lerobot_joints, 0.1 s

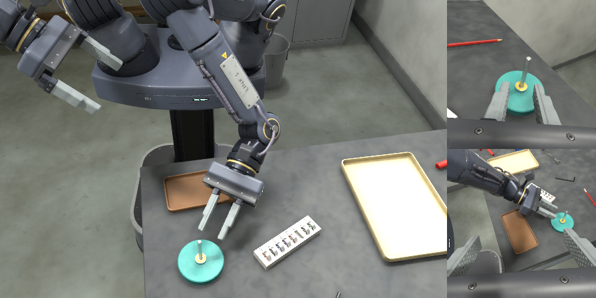R joints -15 13 -14 103 37 64 79, 435 -85 305, 9 77 -64, 99 -11 0, 110. L joints -41 76 -58 116 -26 -70 -135, 572 103 64, 81 -41 -43, -41 -91 9, 31. Torso joints 509. Camera 974 124 730, -68 0 -74, -1 100 1
{"right_j1.pos": -14.7, "right_j2.pos": 12.8, "right_j3.pos": -14.4, "right_j4.pos": 103.2, "right_j5.pos": 37.5, "right_j6.pos": 63.6, "right_j7.pos": 79.4, "right_grip.pos": 100, "left_j1.pos": -40.8, "left_j2.pos": 75.8, "left_j3.pos": -57.7, "left_j4.pos": 116.0, "left_j5.pos": -26.3, "left_j6.pos": -70.3, "left_j7.pos": -135.3, "left_grip.pos": 28, "t1.pos": 509.0}

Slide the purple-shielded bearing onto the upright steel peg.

{"right_j1.pos": -14.7, "right_j2.pos": 12.8, "right_j3.pos": -14.4, "right_j4.pos": 103.2, "right_j5.pos": 37.5, "right_j6.pos": 63.6, "right_j7.pos": 79.5, "right_grip.pos": 100, "left_j1.pos": -42.8, "left_j2.pos": 71.2, "left_j3.pos": -56.5, "left_j4.pos": 118.0, "left_j5.pos": -25.9, "left_j6.pos": -63.4, "left_j7.pos": -128.8, "left_grip.pos": 28, "t1.pos": 509.0}
